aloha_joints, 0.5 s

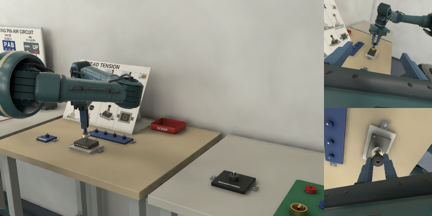R joints 74 42 -76 107 -100 97 135, 435 -165 100, -1 0 -100, -95 -31 1, 24. L joints 29 36 -8 94 -57 84 -59, 456 165 242, -3 -100 -7, -100 2 6, 110. Torso joints 418. Base. Camera -757 -913 574, 90 33 -29, 34 -94 -1
[0.509, 0.629, -0.146, 1.643, -0.994, 1.468, -1.024, 1.00, 1.285, 0.732, -1.325, 1.869, -1.749, 1.689, 2.357, 0.22, 0.418, 0.000, 0.000, 0.000]

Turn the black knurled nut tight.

[0.510, 0.629, -0.147, 1.642, -0.994, 1.468, -1.024, 1.00, 1.262, 0.721, -1.296, 1.862, -1.769, 1.717, 2.858, 0.00, 0.418, 0.000, 0.000, 0.000]
